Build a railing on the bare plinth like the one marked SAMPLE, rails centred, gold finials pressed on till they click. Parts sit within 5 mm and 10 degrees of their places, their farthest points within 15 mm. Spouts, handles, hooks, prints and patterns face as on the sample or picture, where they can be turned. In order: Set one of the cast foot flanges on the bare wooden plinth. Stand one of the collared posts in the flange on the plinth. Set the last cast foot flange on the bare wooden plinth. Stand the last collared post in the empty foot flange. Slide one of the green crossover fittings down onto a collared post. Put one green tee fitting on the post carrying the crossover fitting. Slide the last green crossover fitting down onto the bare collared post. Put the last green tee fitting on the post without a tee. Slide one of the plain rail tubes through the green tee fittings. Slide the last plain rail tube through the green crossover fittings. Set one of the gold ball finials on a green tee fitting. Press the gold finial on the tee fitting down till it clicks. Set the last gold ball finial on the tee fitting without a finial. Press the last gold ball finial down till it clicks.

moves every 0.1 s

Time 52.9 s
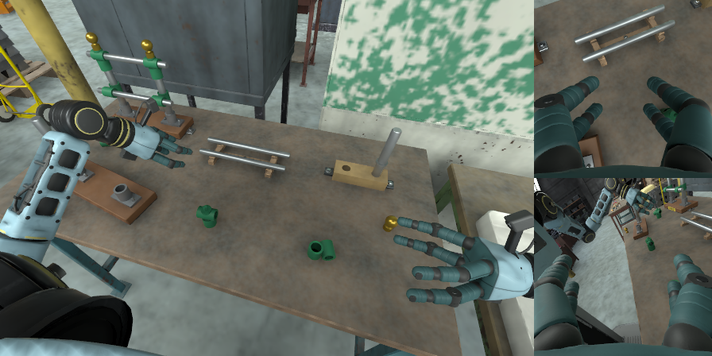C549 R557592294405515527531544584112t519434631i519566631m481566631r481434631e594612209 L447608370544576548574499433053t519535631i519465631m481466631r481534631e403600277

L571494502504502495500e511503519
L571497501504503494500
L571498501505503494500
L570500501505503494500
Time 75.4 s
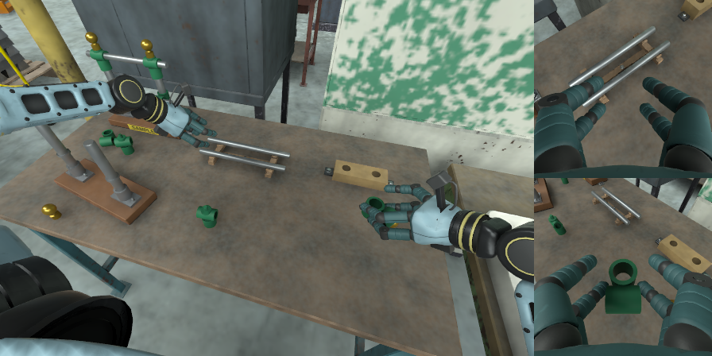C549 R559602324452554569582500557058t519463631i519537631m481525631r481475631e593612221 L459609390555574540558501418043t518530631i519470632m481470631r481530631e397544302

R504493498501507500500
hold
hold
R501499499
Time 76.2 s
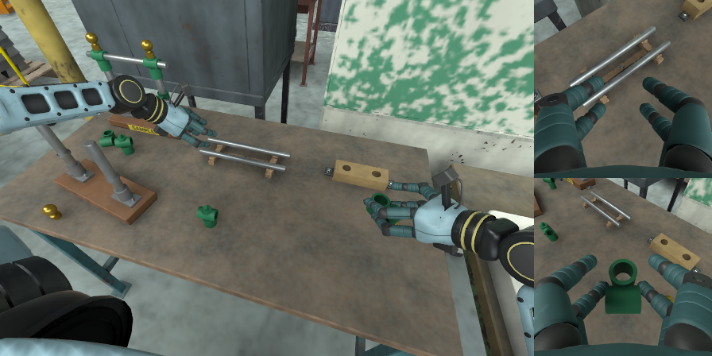C549 R560601324457554572586500552058t519463631i519537631m481525631r481475631e592613220 L458609390554574540558501418043t518530631i519470632m481470631r481530631e397544302

B494516496
L497499498500500500500 B492522495
B490528493
B488533491
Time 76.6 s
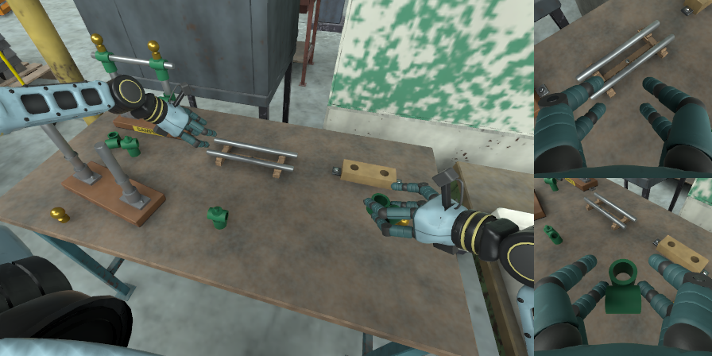C549 R560601324457554572586500552058t519463631i519537631m481525631r481475631e594613220 L458609389554574539558501418043t518530631i519470632m481470631r481530631e398544301

B487538490
B485543490
B484547489
B482551487
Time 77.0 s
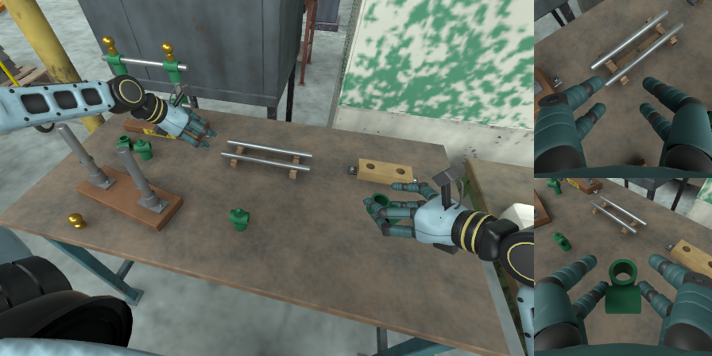C549 R560601324457554572586500552058t519463631i519537631m481525631r481475631e595613220 L458609390554574539558501418043t518530631i519470632m481470631r481530631e399544301

B481555486
B479559485
B478562485
B478564484
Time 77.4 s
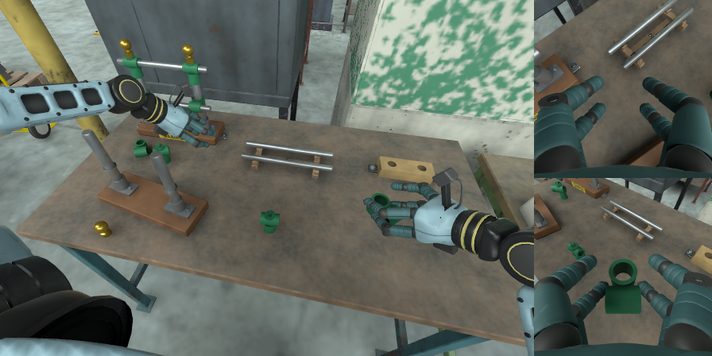C549 R560600324457554572586500552058t519463631i519537631m481525631r481475631e596613221 L458609390554574539558501418043t518530631i519470632m481470631r481530631e400544301

B477567484
B476569483
B475570482
B476571482
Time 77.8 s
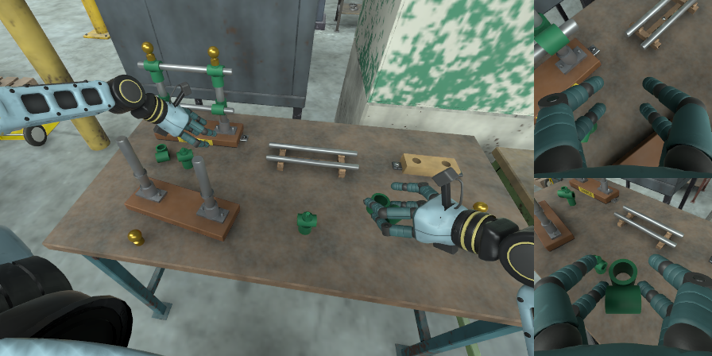C549 R560600324457554572586500552058t519463631i519537631m481525631r481475631e596613221 L458609390554574539558501418043t518530631i519470632m481470631r481530631e401544301

B476571482
B475571483
B475571483
B476570483
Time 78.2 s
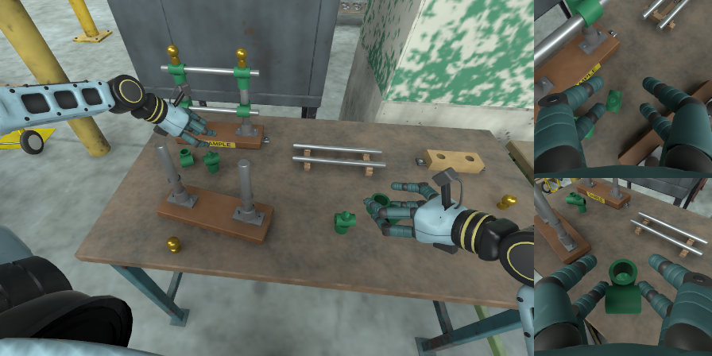C549 R560601324457554572586500552058t519463631i519537631m481525631r481475631e592613220 L458609390554574539558501418043t518530631i519470632m481470631r481530631e397544302

B477569482
B477566483
B477564484
B478561485
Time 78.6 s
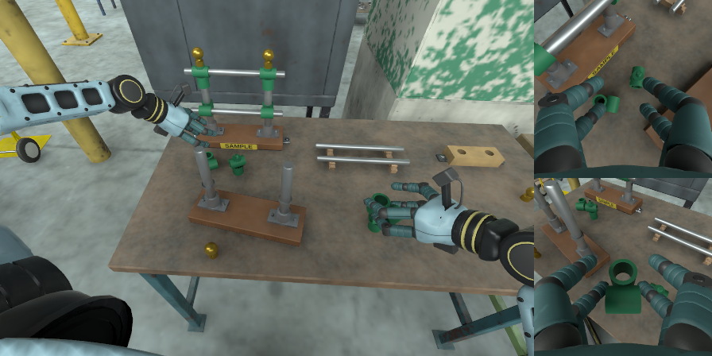C549 R561600324457554572586500552058t519463631i519537631m481525631r481475631e593613220 L459610390554574539558501418043t518530631i519470632m481470631r481530631e398544302

B480559486
B481555486
B482551487
R501500499 B484546488
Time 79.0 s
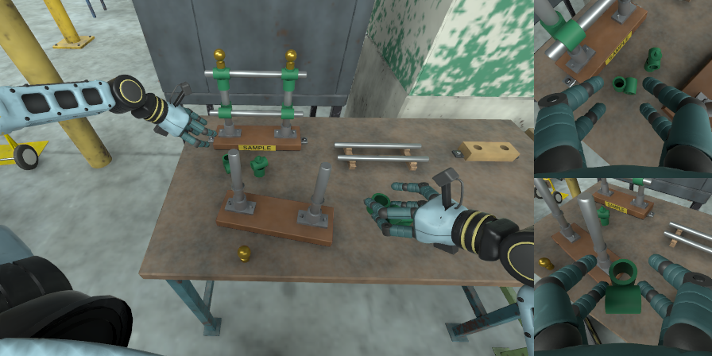C549 R561600324457554572586500552058t519463631i519537631m481525631r481475631e596613220 L459610390555574539558501418043t518530631i519470632m481470631r481530631e400544301

B486542490
B487537491
B488532492
B490526493
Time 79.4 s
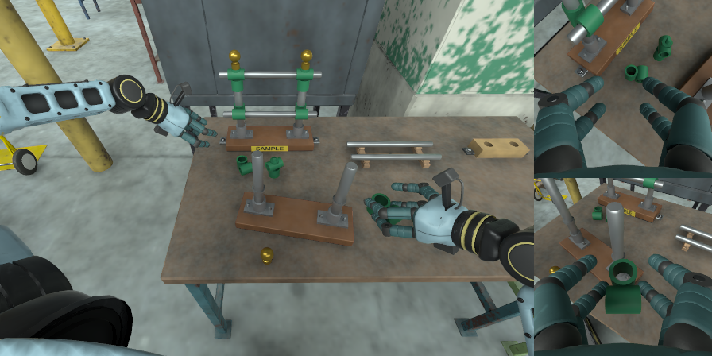C549 R561601324457554572586500552058t519463631i519537631m481525631r481475631e593613220 L459610389555574539558501418043t518530631i519470632m481470631r481530631e398544302

B493521495
B495515496
B496510498
hold
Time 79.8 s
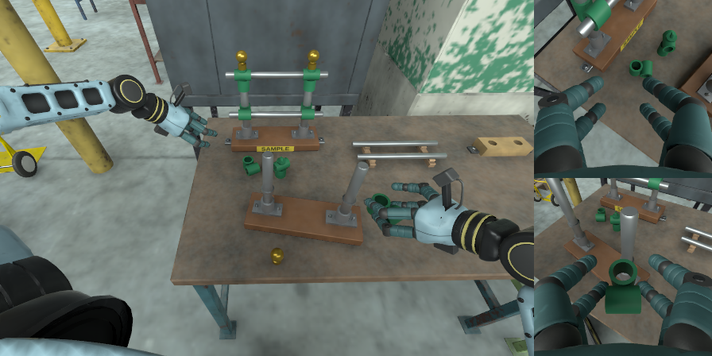C549 R561601324457554572586500552058t519463631i519537631m481525631r481475631e593613220 L459610389554574539558501418043t518530631i519470632m481470631r481530631e398544302

hold
hold
hold
hold
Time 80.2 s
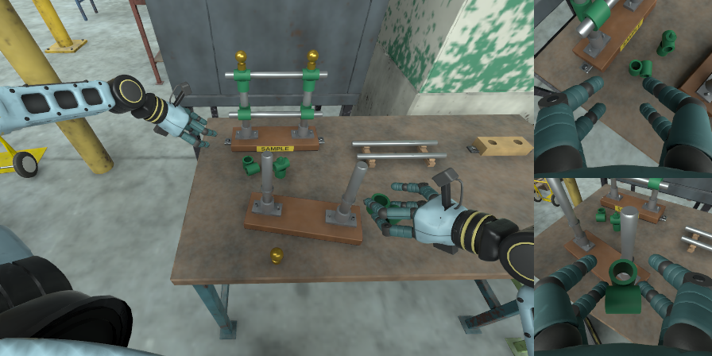C549 R560601324457554572586500552058t519463631i519537631m481525631r481475631e592613220 L458609390554574539558501418043t518530631i519470632m481470631r481530631e397544302

hold
hold
hold
hold
R500491500500506500500
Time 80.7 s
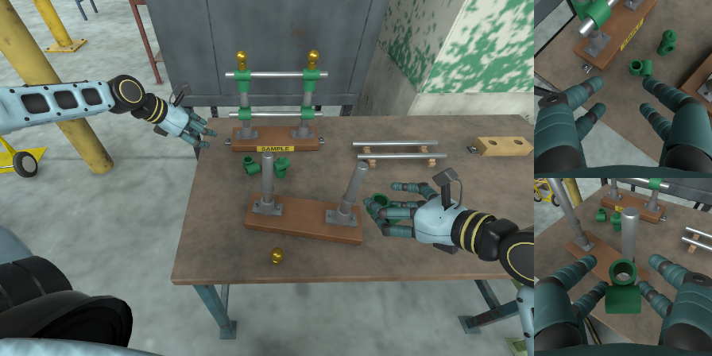C549 R560601324457554572586500552058t519463631i519537631m481525631r481475631e592613220 L458609390554574539558501418043t518530631i519470632m481470631r481530631e397544302

R499482502500512500500
R498472504500518500500
R497467506500521500500
R495465507500523500500
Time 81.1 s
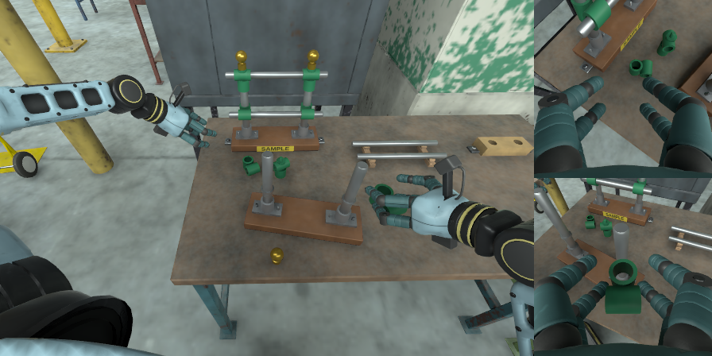C549 R560594325469554578593500537058t519463631i519537631m481525631r481475631e590613225 L458609390554574539558501418043t518530631i519470632m481470631r481530631e397544302

R493464509500523500500
R490467513500524500500
R487472518500524500500
R483481523500524500500
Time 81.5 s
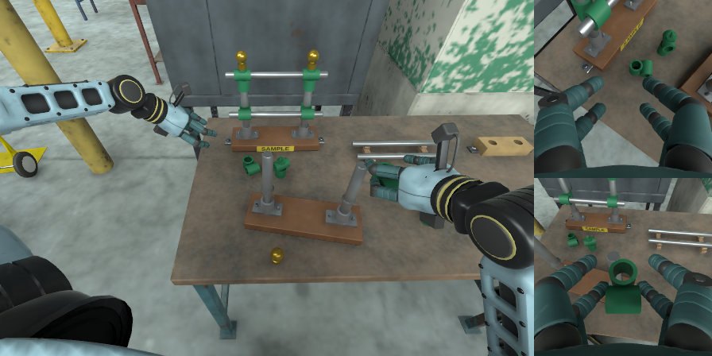C549 R557583330492555583599500510058t519463631i519537631m481525631r481475631e585611240 L458609390554574539558501418043t518530631i519470632m481470631r481530631e397544302

R481488526500522500500
R484496524501519500500
R488502518501514500500
R494504510
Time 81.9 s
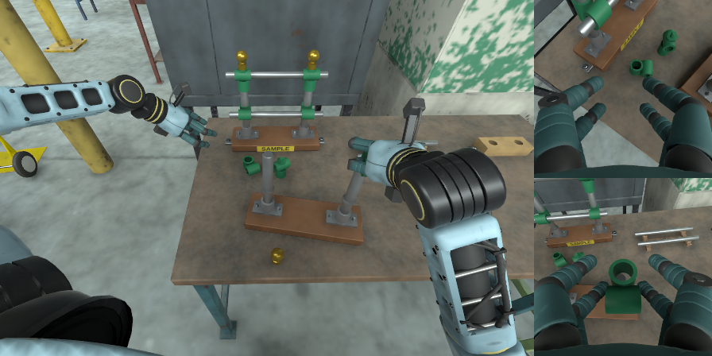C549 R553580338511555583599500487058t519463631i519537631m481525631r481475631e577607251 L459610389554574539558501418043t518530631i519470632m481470631r481530631e398544302

hold
hold
hold
hold
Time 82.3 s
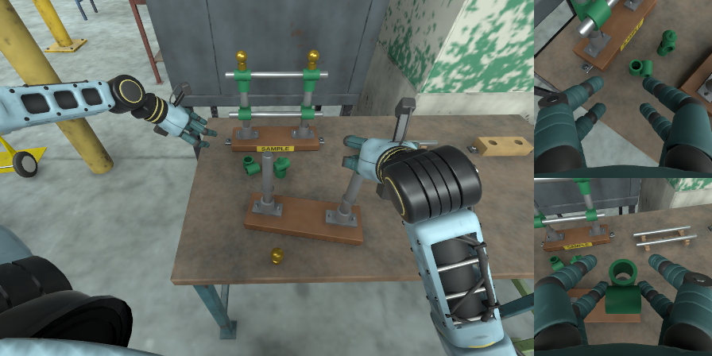C549 R552581340513554583599500484058t519463631i519537631m481525631r481475631e576607252 L459609389554574539558501418043t518530631i519470632m481470631r481530631e397544302

R500500499500500500500
R500501499499500500500
R499502499497501500500
R499503499
R500504499
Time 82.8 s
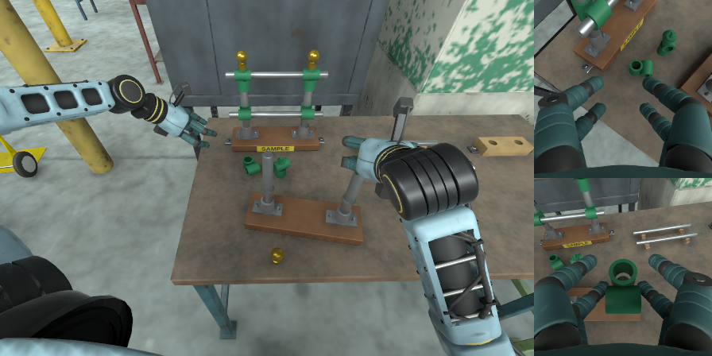C549 R551582340514556582599499484058t519463631i519537631m481525631r481475631e575607253 L459609389554574539558501418043t518530631i519470632m481470631r481530631e397544302

R501506499
R501506498
R501506498
R500506498
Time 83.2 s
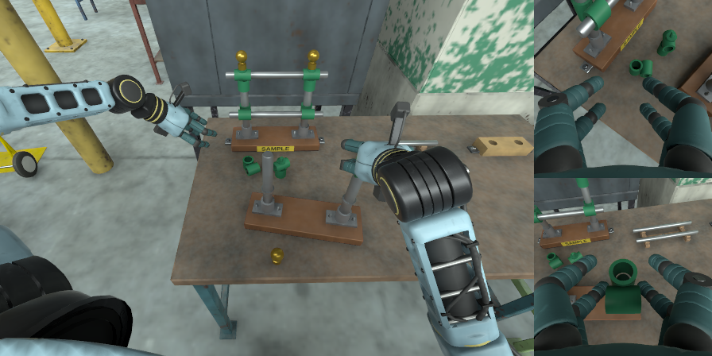C549 R551584340514557581599499483058t519463631i519537631m481525631r481475631e575607251 L459609389554574539558501418043t518530631i519470632m481470631r481530631e397544302

R500506499
R500506499
R501506498
R501506498
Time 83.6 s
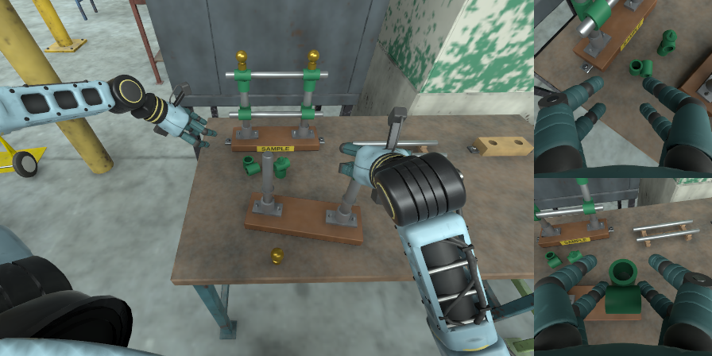C549 R551586340514557581599499483058t519463631i519537631m481525631r481475631e575608250 L459609389554574539558501418043t518530631i519470632m481470631r481530631e398544302

hold
hold
hold
hold
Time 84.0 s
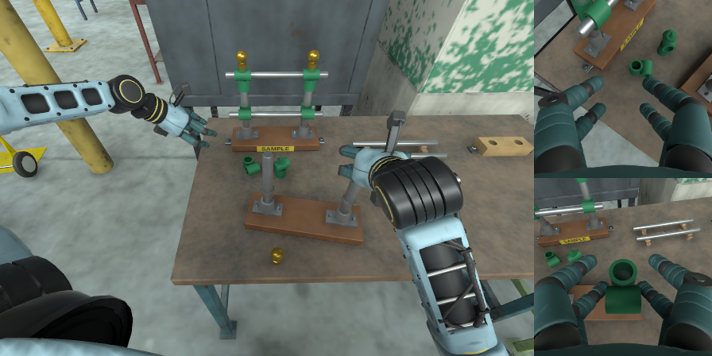C549 R551587340514557581599499483058t519463631i519537631m481525631r481475631e575609249 L459609389554574539558501418043t518530631i519470632m481470631r481530631e397544302

R500510498e505502494
R500521498
R501534498
R501540498
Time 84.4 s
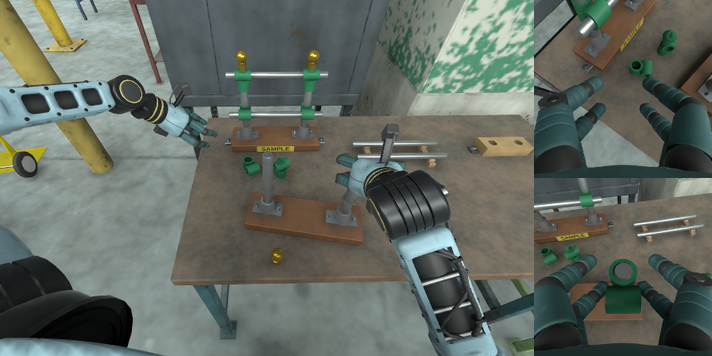C549 R551593340514557581599499483058t519463631i519537631m481525631r481475631e577610246 L459610389554574539558501418043t518530631i519470632m481470631r481530631e398544302

R501544498
R500544498
R500539498e504508480
R500531498
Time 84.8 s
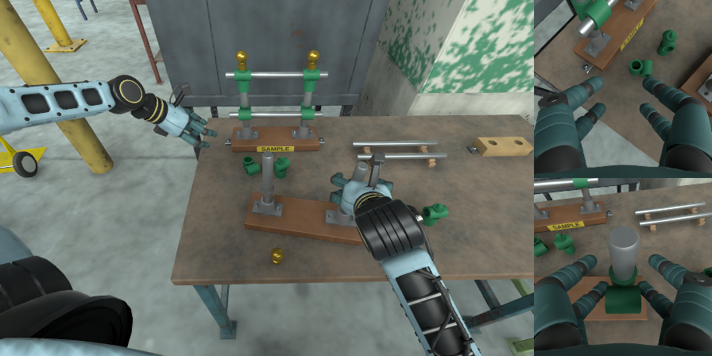C549 R551609340514556581599499483058t519463631i519537631m481525631r481475631e577614238 L459610389554574539558501418043t518530631i519470632m481470631r481530631e398544302

R501519498
hold
hold
hold
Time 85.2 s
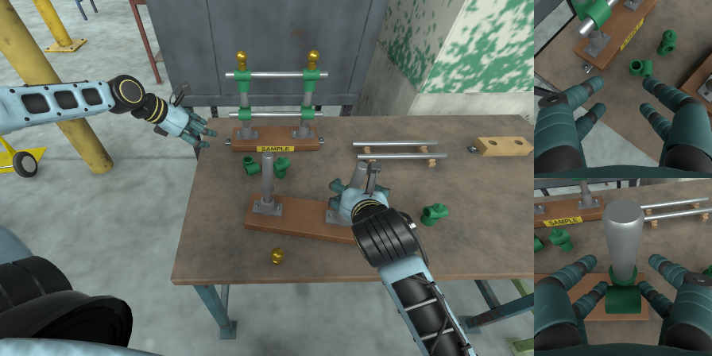C549 R551613340514556581599499483058t519463631i519537631m481525631r481475631e578615235 L459610389554574539558501418043t518530631i519470632m481470631r481530631e397544302

hold
Rm500491498r500508498
Rm500499500r500499500
Rt500498500i500502500m500502500r500498500
Rt500495500i500505500m500504500r500496500
Rt500492500i500508500m500515500r500486500
Rt500497500i500504500m500516500r500485500
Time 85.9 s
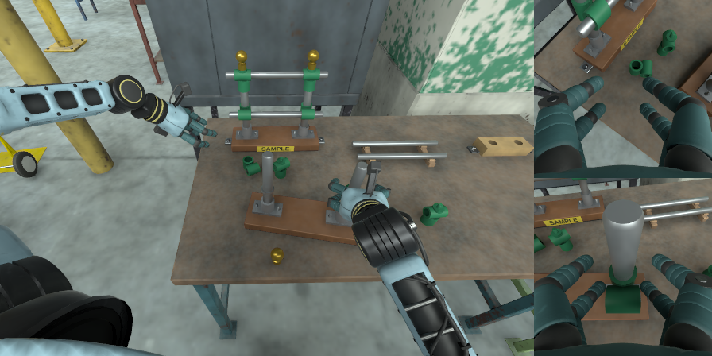C549 R551612340514557581599499483068t519457631i519542631m481533631r481467631e578615235 L459610389554574539558501418043t518530631i519470632m481470631r481530631e398544302

Rt500499500m500513500r500488500
Rm500506500
Rr500498500
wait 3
R500497494
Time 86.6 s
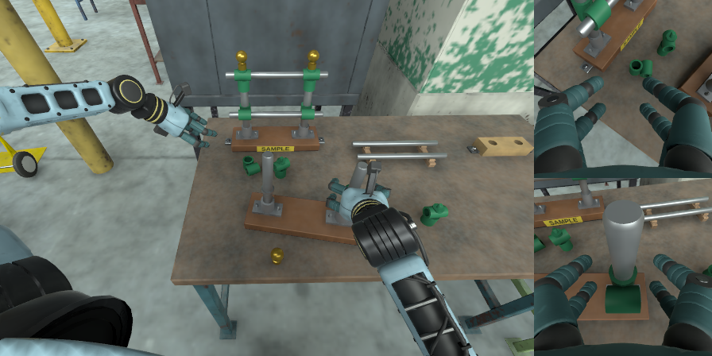C549 R551612340514557581599499483069t519458631i519542631m481542631r481458631e578615235 L459610389554574539558501418043t518530631i519470632m481470631r481530631e398544302

R498491487
R499485477500498500500
R503479470500496500500
R516479468499492500500
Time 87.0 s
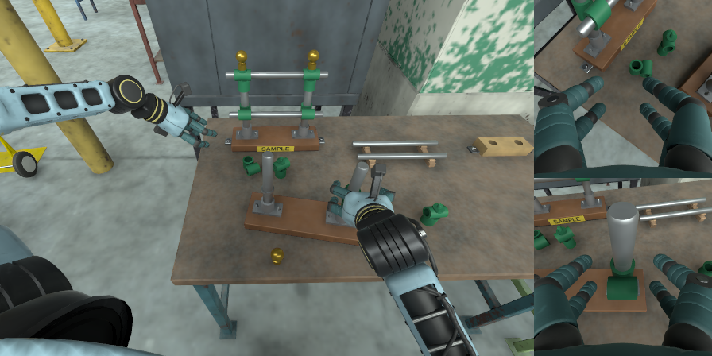C549 R551609334513557582599499485069t519458631i519542631m481542631r481458631e579616232 L459610389555574539558501418043t518530631i519470632m481470631r481530631e398544302

R532481471498489500500e536492477
R548487478497487500500
R559494485497485500500
R564502492498485500500
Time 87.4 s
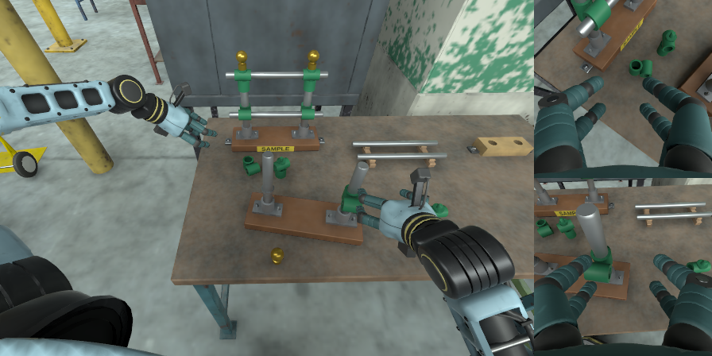C549 R561604327503558581600499497069t519458631i519542631m481542631r481458631e592612224 L459609390555574539558501418043t518530631i519470632m481470631r481530631e398544302

R565509497498485500500
R564515502498486500500
R563520505498487500500
R562524508499487500500
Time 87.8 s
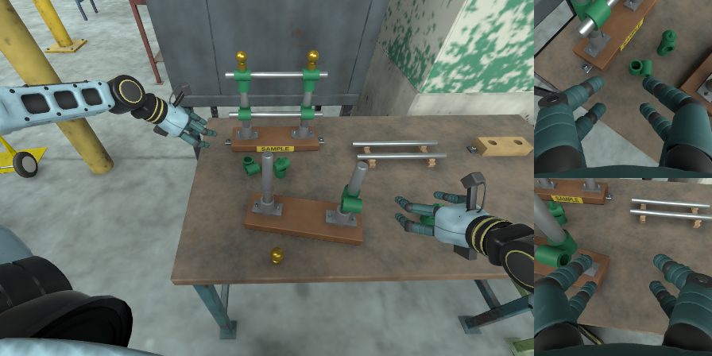C549 R584609327487561578599499516069t519458631i519542631m481542631r481458631e604605215 L458609390555574539558501418043t518530631i519470632m481470631r481530631e397544302

R560528510499488500500
R557532513499488500500
R554535515498488500500
R550538516498488499500
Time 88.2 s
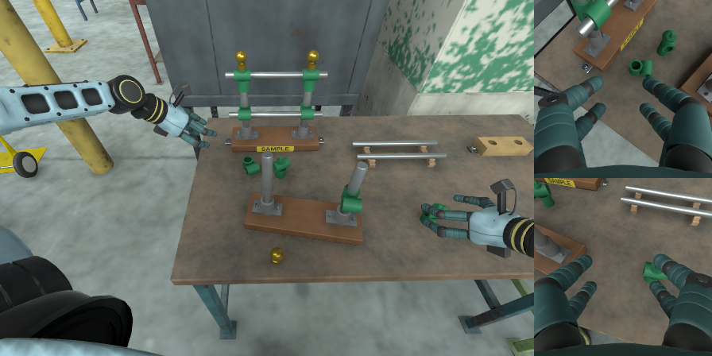C549 R601618331477562575596500529069t519458631i519542631m481542631r481458631e609600216 L458609390554574539558501418043t518530631i519470632m481470631r481530631e397544302

R545540517498489499500
R537538516499491499500
R526532514499493499500
R515523510499495499500
